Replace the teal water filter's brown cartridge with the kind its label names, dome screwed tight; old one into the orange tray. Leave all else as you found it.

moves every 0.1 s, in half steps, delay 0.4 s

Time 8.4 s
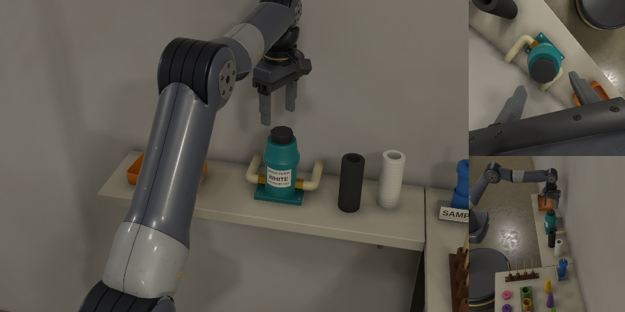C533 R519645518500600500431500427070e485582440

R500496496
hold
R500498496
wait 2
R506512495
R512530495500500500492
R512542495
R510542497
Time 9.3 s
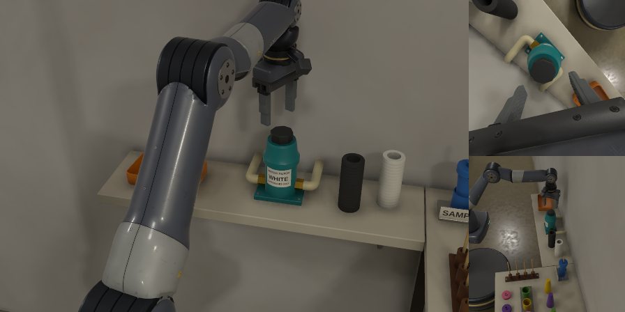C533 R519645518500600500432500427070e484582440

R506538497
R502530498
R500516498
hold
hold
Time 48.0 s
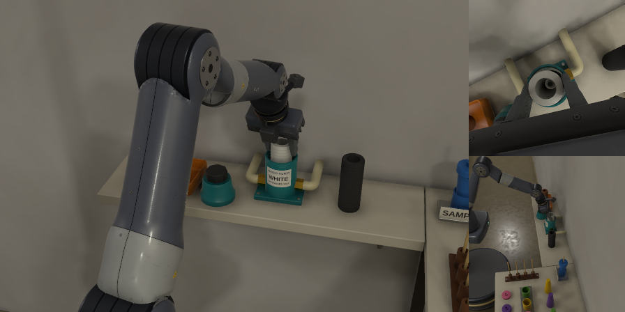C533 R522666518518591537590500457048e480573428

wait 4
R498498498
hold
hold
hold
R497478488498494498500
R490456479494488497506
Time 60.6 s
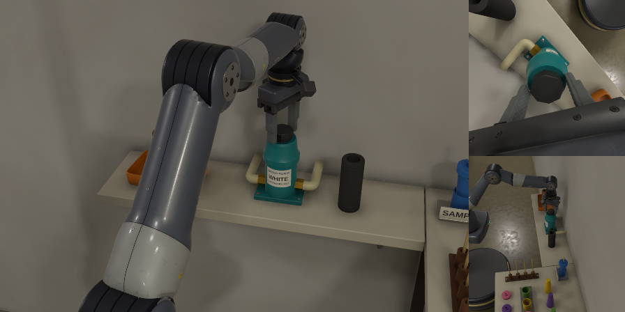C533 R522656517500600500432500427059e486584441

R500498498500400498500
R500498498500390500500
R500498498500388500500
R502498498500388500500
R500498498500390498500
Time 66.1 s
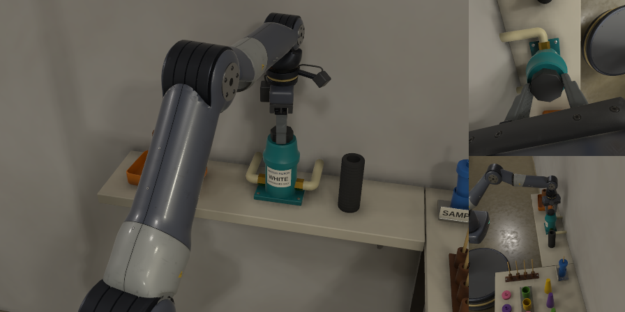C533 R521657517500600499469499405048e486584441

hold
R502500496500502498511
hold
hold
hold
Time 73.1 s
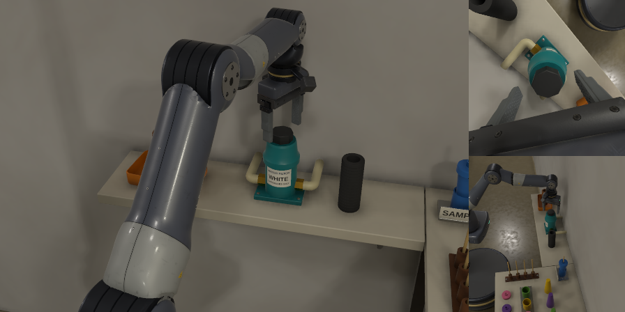C533 R521650517500600501432501427095e484580437

R470454432523478486500
R477466448519484488500
R485476463513490493500
R490488481506494495500
R497496494
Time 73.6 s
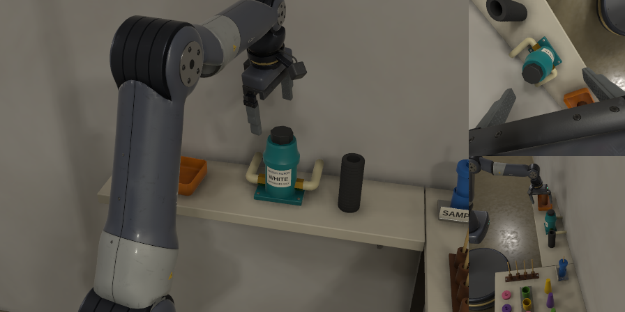C533 R514634501512597522448525418110e471563408

hold
hold
hold
hold
hold
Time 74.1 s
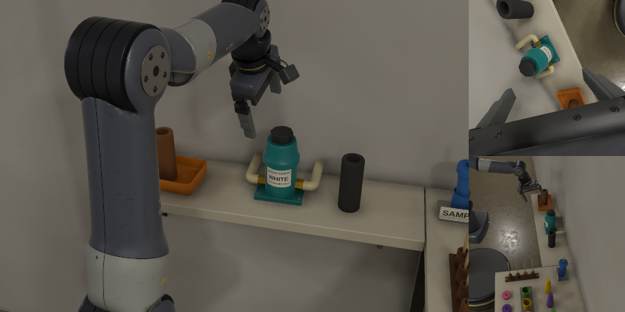C533 R511630494515594531456534417110e467561400

hold
hold
hold
hold
hold
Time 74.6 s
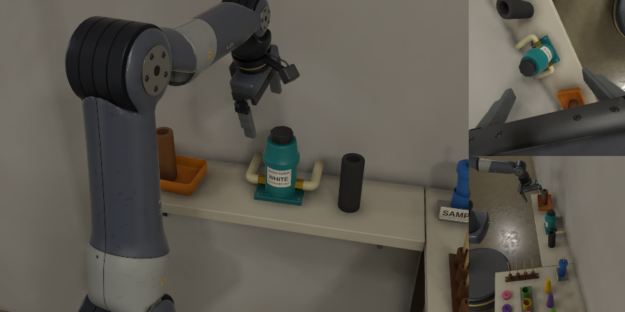C533 R511630494515594531456534417110e467561400

hold
hold
hold
hold
hold
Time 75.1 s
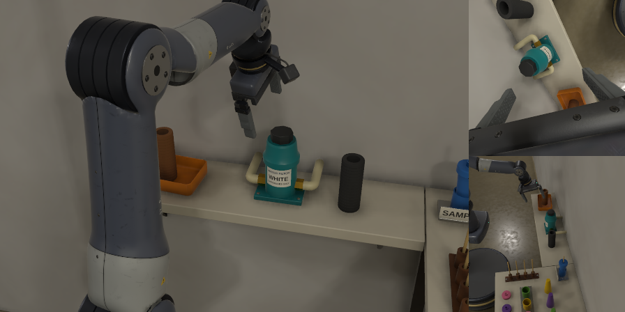C533 R511630494515594531456534417110e467561400

done
